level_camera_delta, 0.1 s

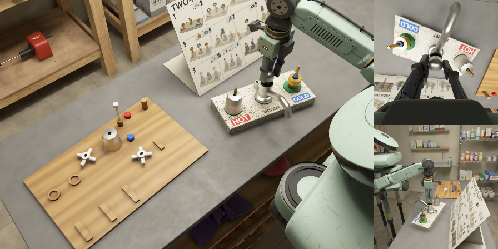R 223 801 780, 0 100 0, -72 0 -69, 32. Base. Camera 943, -1 80 60, 100 1 0

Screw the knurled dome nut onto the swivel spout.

R500510500500500500490 B500500500
